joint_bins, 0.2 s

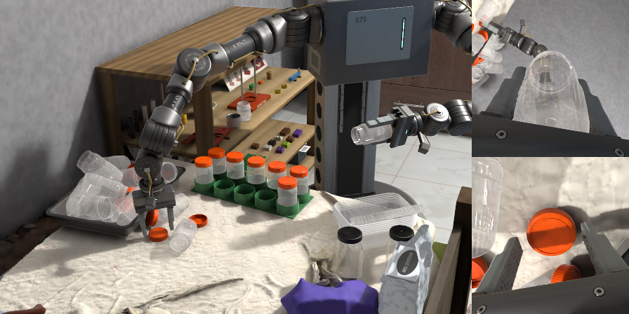R joints 77 68 -122 48 -52 24 -106, 387 -747 29, 0 1 -100, 10 -99 -1, 66. L joints 57 20 -90 110 6 -8 164, 443 -155 268, 17 -98 0, 31 5 95, 53. Torso joints 497. Base. Camera 1811 -758 923, -89 15 -44, 19 98 -5

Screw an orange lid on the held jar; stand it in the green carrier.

119 124 129 125 135 128 132 153 128 128 128 128 128 128 128 101 128 128 128 128
